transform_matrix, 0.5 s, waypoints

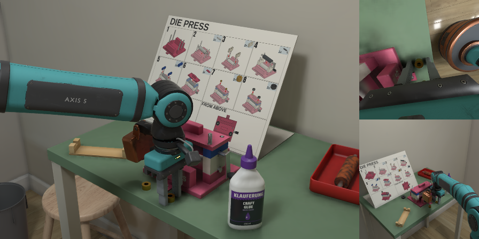R 476 -381 13, 0 0 -100, -97 26 0, 34. Camera -274 -767 578, 82 40 -41, 43 -90 -1
matrix: -0.257 -0.966 0.002 0.476 -0.966 0.257 -0.003 -0.381 0.002 -0.003 -1.000 0.013; gripper: 0.034

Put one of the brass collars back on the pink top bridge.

matrix: -0.257 -0.966 0.003 0.476 -0.966 0.257 -0.003 -0.382 0.002 -0.003 -1.000 0.014; gripper: 0.012
